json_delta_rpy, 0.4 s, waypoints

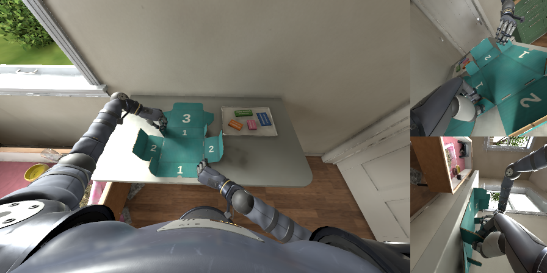R 348 25 894, 82 17 -54, -6 97 21, 0, tips 15 37 125, 21 51 126, 4 51 125, -13 50 122, -28 52 109. L 537 272 902, -2 -20 -98, -6 98 -20, 0, tips 15 -39 124, 20 -51 126, 4 -51 124, -13 -51 123, -27 -50 109. Base. Head 5 56. Camera 121 6 1482, 55 5 -83, 8 -100 0

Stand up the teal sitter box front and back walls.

{"right": {"position": {"x": 11.4, "y": 2.0, "z": 6.7}, "rotation": {"roll": -1.8, "pitch": 13.3, "yaw": 0.1}, "thumb": {"thumb_x": 5.1, "thumb_y": 37.1, "thumb_z": -20.3}, "index": {"index_x": -2.5, "index_y": -22.0, "index_z": -10.5}, "middle": {"middle_x": 0.4, "middle_y": -11.1, "middle_z": -5.1}, "ring": {"ring_x": 1.0, "ring_y": -6.3, "ring_z": -3.0}, "little": {"little_x": 0.3, "little_y": -2.3, "little_z": -0.2}}, "left": {"position": {"x": -9.1, "y": -1.7, "z": 3.8}, "rotation": {"roll": 1.6, "pitch": -10.1, "yaw": 0.3}, "thumb": {"thumb_x": 5.0, "thumb_y": -35.7, "thumb_z": -19.3}, "index": {"index_x": -1.9, "index_y": 20.8, "index_z": -10.0}, "middle": {"middle_x": 1.0, "middle_y": 7.3, "middle_z": -4.0}, "ring": {"ring_x": 1.9, "ring_y": 8.4, "ring_z": -3.7}, "little": {"little_x": 0.3, "little_y": 0.8, "little_z": -0.1}}, "head": {"pan": 0.1, "tilt": 0.0}}
